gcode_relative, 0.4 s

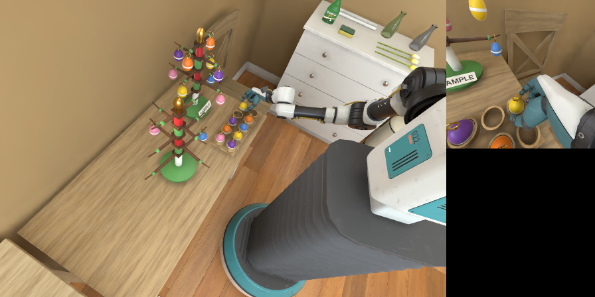R 406 -474 49, 43 24 -87, 49 -87 0, 31, tips 15 15 124, 15 79 125, 6 43 74, -10 40 66, -21 39 59. Base. Camera 451 361 904, 0 -54 -84, -96 -25 16

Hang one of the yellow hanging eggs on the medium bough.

G91 G1 X1.8 Y1.1 Z-3.1 A0.2 B0.0 C0.1 S29.9
M100 (thumb) 0.0 2.4 0.0
M100 (index) -0.1 -2.1 0.1
